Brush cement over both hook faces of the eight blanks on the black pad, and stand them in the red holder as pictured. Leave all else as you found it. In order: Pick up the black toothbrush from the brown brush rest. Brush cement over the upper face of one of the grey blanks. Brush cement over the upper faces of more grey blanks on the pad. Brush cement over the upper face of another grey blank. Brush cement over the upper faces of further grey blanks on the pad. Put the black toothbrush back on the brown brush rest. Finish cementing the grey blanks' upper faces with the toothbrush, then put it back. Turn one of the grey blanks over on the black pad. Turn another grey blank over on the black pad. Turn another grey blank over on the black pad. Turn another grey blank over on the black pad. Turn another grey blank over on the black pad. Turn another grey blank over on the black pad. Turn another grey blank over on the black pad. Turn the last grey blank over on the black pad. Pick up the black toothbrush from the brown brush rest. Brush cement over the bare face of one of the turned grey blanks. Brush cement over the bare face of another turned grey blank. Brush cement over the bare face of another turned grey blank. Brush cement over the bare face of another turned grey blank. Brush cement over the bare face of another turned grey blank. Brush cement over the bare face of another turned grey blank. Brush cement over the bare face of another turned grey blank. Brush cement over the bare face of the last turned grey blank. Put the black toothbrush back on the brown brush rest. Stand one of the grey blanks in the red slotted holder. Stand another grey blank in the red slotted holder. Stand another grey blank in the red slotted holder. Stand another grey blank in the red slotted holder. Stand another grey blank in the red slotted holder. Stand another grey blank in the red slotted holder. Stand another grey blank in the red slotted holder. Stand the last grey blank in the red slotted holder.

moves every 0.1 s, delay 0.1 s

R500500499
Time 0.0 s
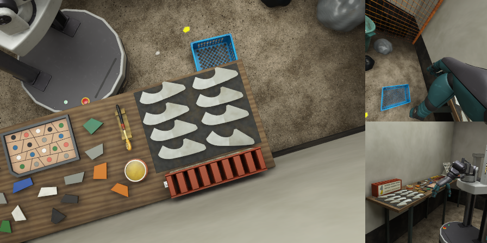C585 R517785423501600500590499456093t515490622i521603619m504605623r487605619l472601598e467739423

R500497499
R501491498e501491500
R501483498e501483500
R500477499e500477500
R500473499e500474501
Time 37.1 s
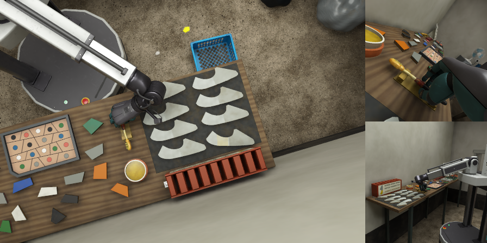C585 R439826281477596483411472463014t515534622i521565623m504559623r487560619l472568608e452779315

Rt500504500i500498500m500495500r500495500l500497500
Rt500499500i500497500m500499500r500495500l500495500
Rr500495500l500493500
Ri500497500r500499500l500493500
Ri500497499r500501500l500493499
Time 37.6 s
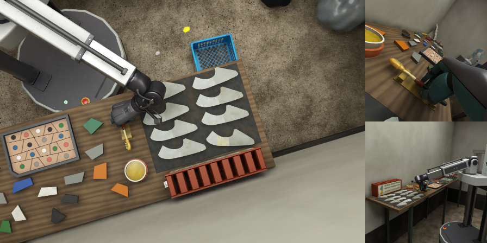C585 R438826281477596483411472463011t515533622i521562623m504557623r487555620l472561608e452779315

Rl500493499
hold
Ri500500501l500498500
Ri500501501
hold
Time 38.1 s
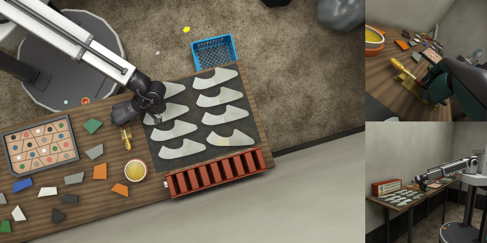C585 R439826281477596483411472463010t515533622i521560622m504557623r487556620l472554607e452779315

Ri500498500
Ri500495499
hold
Rt500502500i500499500m500499500r500499500
Rt501509498i499498500m500497499r500498499
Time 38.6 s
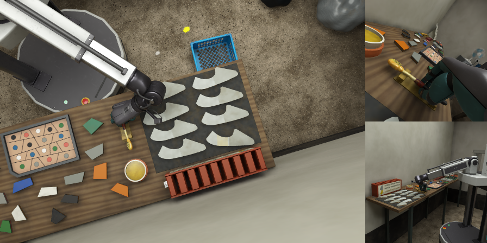C585 R438826281477596483411472463010t515533622i522557622m504557623r487556620l472554607e452779315

Rt502515495i499495499m500496498r500497499
Rt502517493i499492498m500495498
R501496500501500499500
R500487499501501498500t501516494i500491497m500495498l501499500
R500480498502502495500
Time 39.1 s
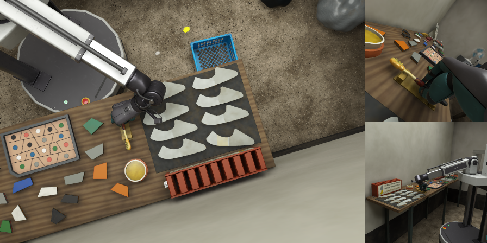C585 R439825281478596484411473463006t515536622i521558622m504556623r487554619l472554607e452778315

R500476497504502489500
R499478496505503486500
R500484494505504485500
R501489491506504484500
R502491490506504483500
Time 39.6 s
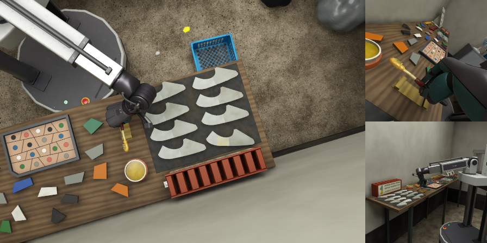C585 R439814279503600493405501468006t515536622i521558622m504556623r487554619l473553607e443760308

R502493490506504484500
R502495490506504484500
R502495490505504484500
R502495490505504484500
R502495490506504483500
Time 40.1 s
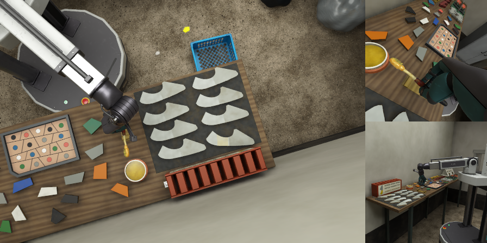C585 R441811274533594502408533477006t515536622i521558622m504556623r487554619l473553607e431752299

R502495490506504483500
R502496490506504484500
R503497489506504484500
R503498489505504484500
R503498489505504484500
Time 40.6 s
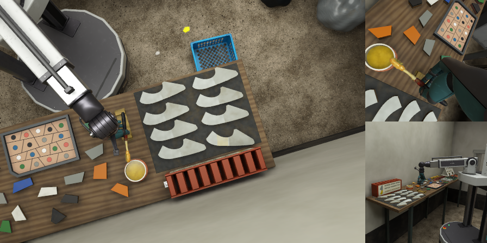C585 R444808269558581508420559488006t515536622i521558622m504556623r487554619l473553607e421749292

R503499490506504484500
R504500489506504483500
R504500489505504483500
R504500488505504484500
R504500488506504484500
